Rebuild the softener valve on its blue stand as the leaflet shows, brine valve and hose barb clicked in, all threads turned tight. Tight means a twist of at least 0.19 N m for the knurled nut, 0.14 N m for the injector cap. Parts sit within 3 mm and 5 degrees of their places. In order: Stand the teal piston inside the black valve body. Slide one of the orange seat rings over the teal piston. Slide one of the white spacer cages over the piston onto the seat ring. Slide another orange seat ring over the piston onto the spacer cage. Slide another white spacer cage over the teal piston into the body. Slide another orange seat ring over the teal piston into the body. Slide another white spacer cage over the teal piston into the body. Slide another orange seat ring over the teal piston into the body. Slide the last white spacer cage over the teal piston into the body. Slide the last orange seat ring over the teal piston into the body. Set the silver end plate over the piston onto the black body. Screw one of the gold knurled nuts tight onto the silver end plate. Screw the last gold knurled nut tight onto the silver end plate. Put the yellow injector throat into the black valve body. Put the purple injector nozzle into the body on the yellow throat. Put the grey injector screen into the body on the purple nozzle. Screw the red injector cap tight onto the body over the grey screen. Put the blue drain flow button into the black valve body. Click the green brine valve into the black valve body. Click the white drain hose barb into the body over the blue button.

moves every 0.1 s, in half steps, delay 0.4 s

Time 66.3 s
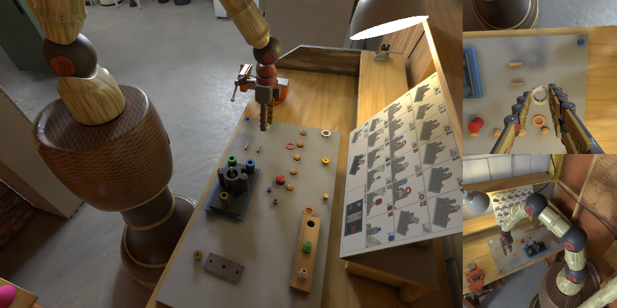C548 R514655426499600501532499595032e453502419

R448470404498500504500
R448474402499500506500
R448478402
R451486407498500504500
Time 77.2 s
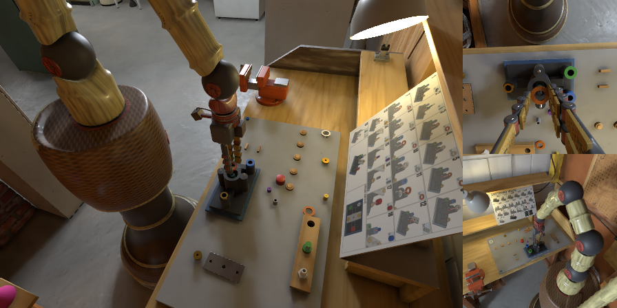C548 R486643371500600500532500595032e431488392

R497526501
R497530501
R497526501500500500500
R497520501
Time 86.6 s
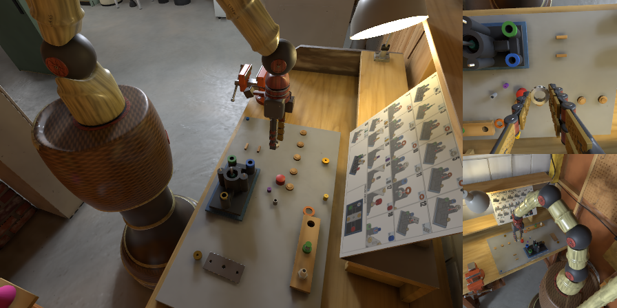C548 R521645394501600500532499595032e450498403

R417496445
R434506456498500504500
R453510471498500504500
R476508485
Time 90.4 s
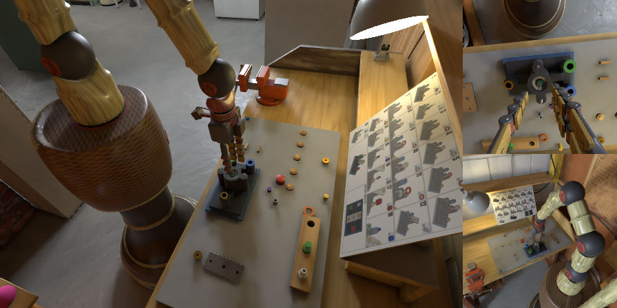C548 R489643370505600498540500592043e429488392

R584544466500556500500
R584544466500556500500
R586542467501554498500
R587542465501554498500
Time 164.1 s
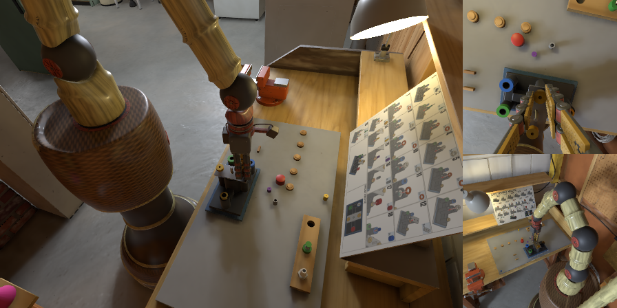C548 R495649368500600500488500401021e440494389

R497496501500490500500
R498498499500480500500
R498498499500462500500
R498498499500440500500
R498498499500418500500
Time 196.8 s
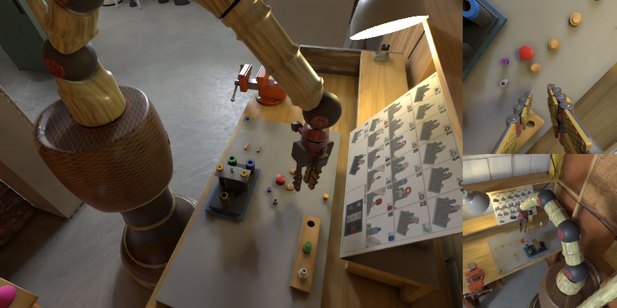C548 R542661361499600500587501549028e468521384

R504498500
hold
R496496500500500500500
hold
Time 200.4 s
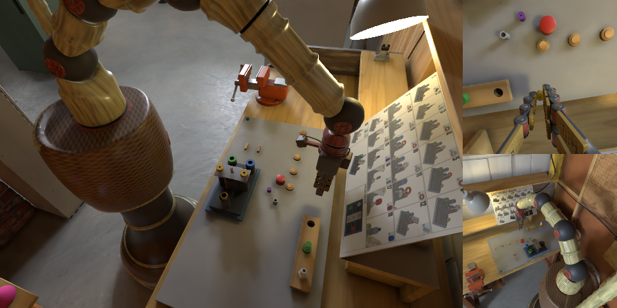C548 R550661358501600500544500590011e472528383

R390472492499494502500
R389476494499494502500
R389480494500494504500
R389484494500494504500
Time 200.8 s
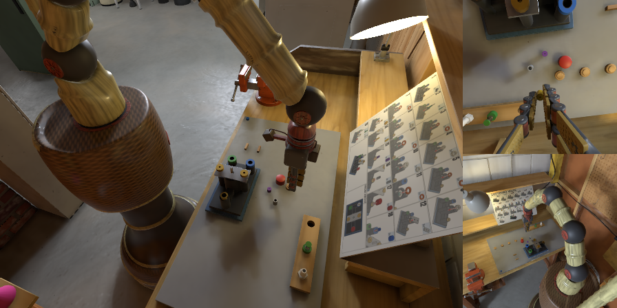C548 R528652357502600500540499591011e459511383

R390490492501494503500
R395496492499496502500
R405502494499496502500
R432510497499496502500
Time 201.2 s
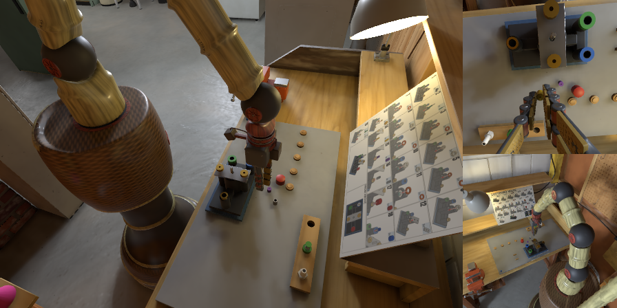C548 R504648355501600500536500593011e445499383

R458516497
R480512500
R493502501
hold
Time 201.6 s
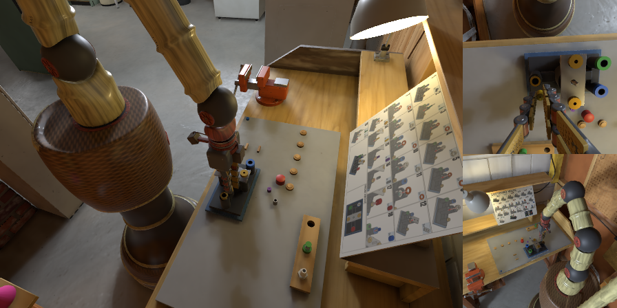C548 R483648353501600500533500594011e433493382

hold
hold
R498504499
R498512499
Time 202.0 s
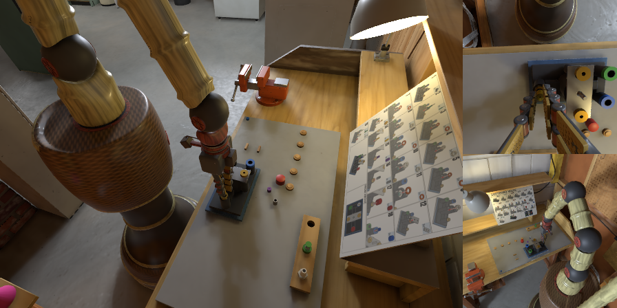C548 R480651353500600500533500595011e432493381

R497514501
R497512501
hold
hold
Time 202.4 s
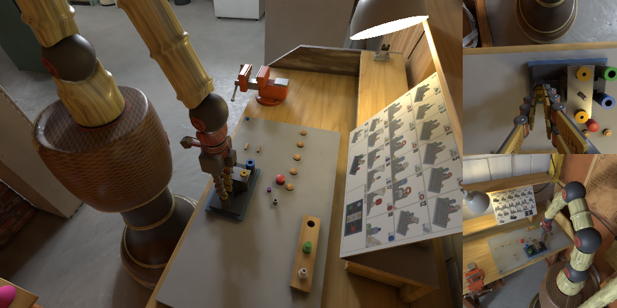C548 R480652353500600500533500595011e432493381

hold
hold
R497498501500500500512
hold
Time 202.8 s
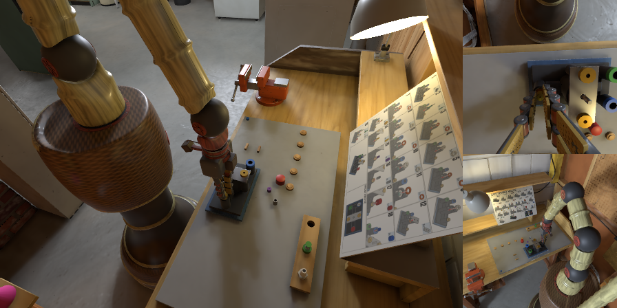C548 R480654353500600500533500595011e434495380

hold
hold
hold
hold
hold
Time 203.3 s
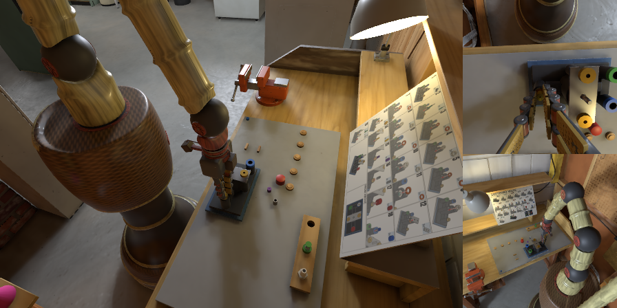C548 R480654353500600500533500595012e434495380

hold
R501480503
R508462506
R529446514
R550444526
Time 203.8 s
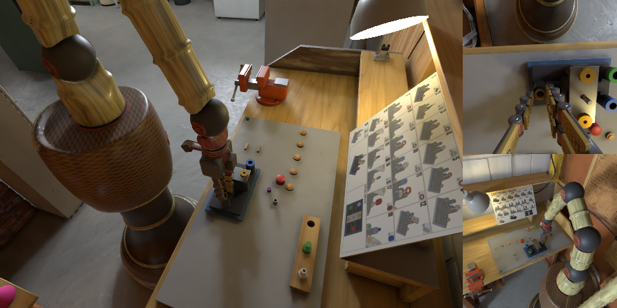C548 R480654353500600500533500595023e434495380

R571456532
R578476536
R576502535
R569526532
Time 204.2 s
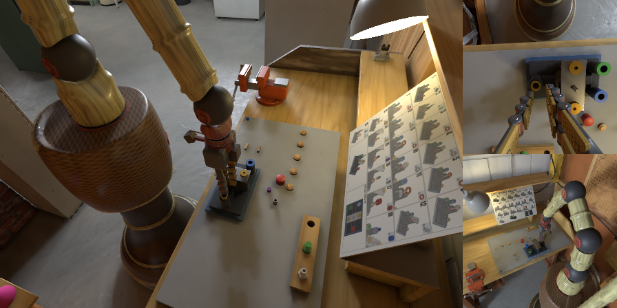C548 R484646355500600500533500595023e432492383

R559552530
R550568526
R541580522
R532582516
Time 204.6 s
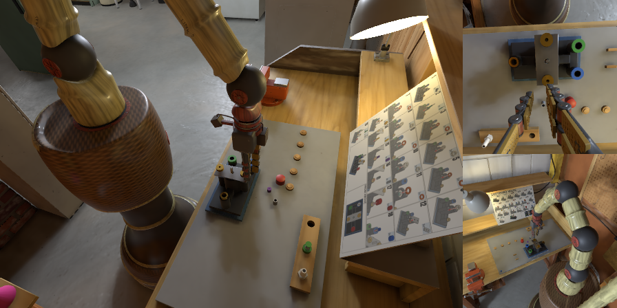C548 R501643363499600499533501595023e438493387

R519568512
R510548507
R501522503
R497504501
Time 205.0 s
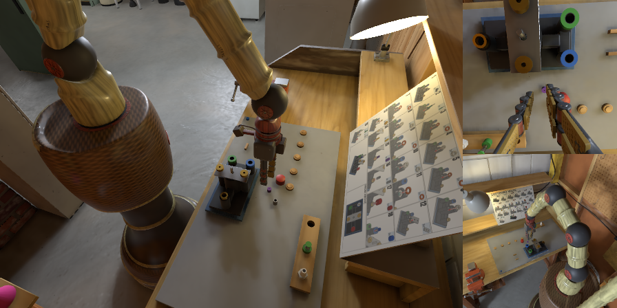C548 R512659368499600500533501595023e452504387

hold
hold
R498510499
R498520499
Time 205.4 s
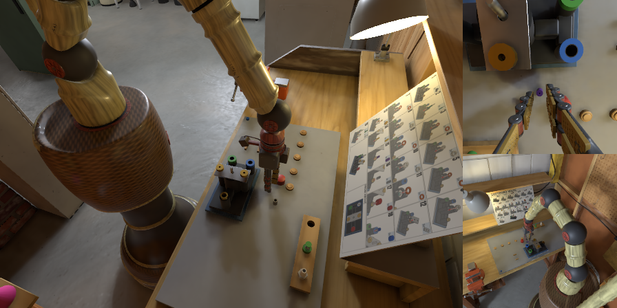C548 R515668369500600500533500595023e458513387

R498522499
R500514500
R497506501
hold
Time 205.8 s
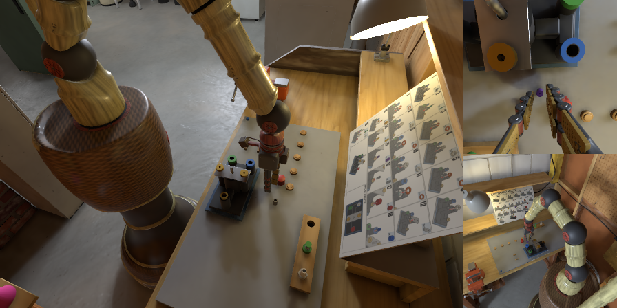C548 R515670369500600500533500595023e459513386

hold
R497498501500500500484
R497498501
hold
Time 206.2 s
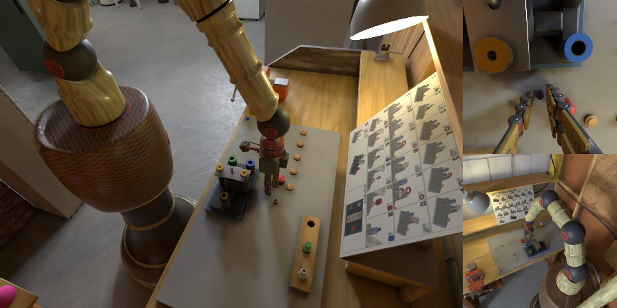C548 R515673369500600500533500595023e460516386

hold
hold
hold
hold
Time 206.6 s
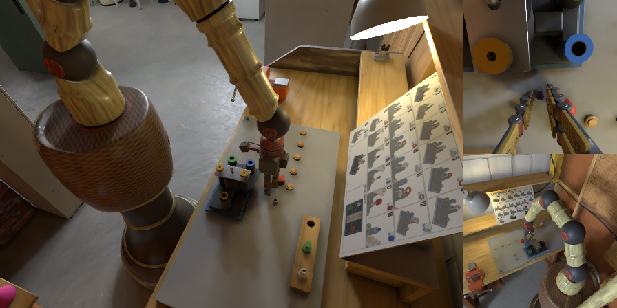C548 R515673369500600500533500595023e461517386

hold
hold
R497496501500500500495
hold
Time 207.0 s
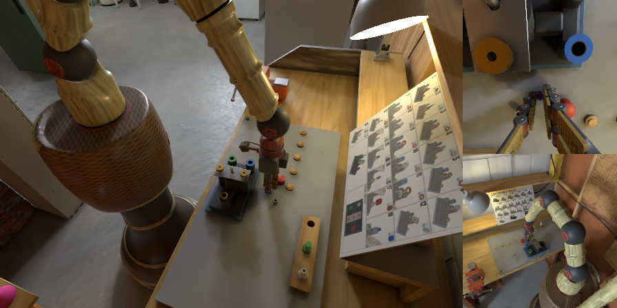C548 R515673369500600500533500595012e461517386

hold
hold
R497496501501500498504
hold
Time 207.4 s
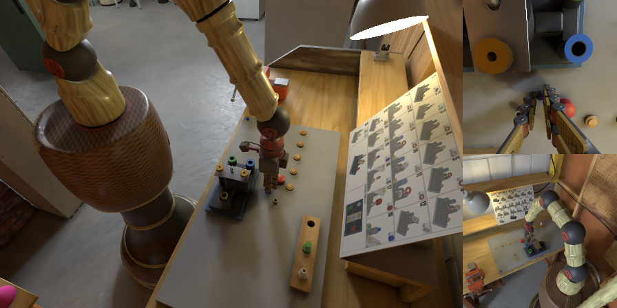C548 R515673369500600500533500595011e461517386

hold
R497478501
R497454501
R494424498
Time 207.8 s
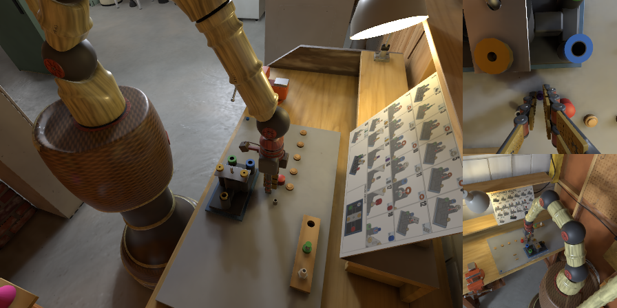C548 R515673369500600500533500595011e460516386

R487408494
R476402490
R464408487
R450426481
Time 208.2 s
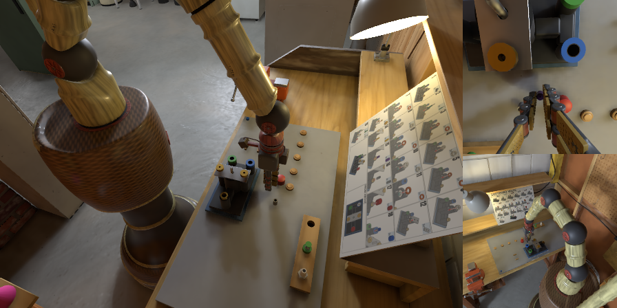C548 R515669369501600500533500595011e458513386

R437448475
R423474467
R412498462
R409520463
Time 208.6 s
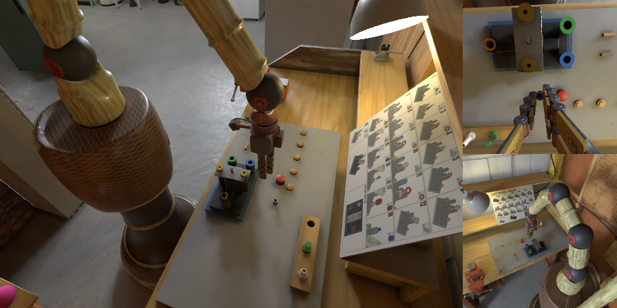C548 R509648366501600500533499595011e447499388

R416532466
R435534474
R455526483
R475512493
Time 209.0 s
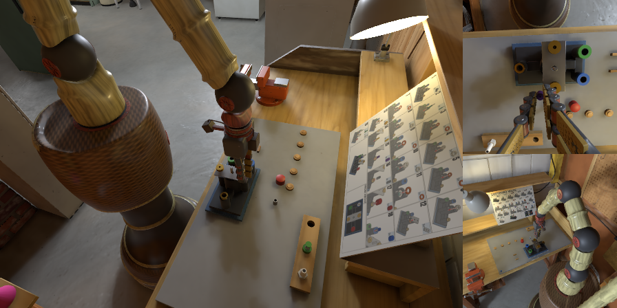C548 R492644358501600501532499595011e435492386

hold
R497496501
hold
R498498499
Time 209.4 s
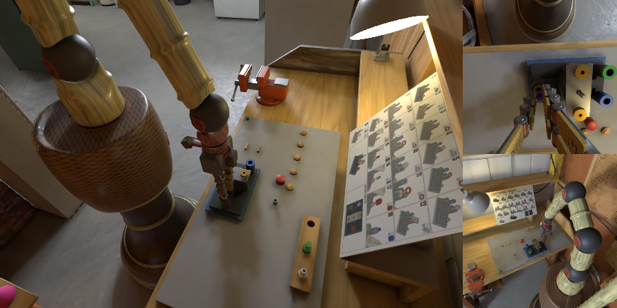C548 R480651353500600501533499595011e432493381

R498506499
R497512501
R499514502
R499510502
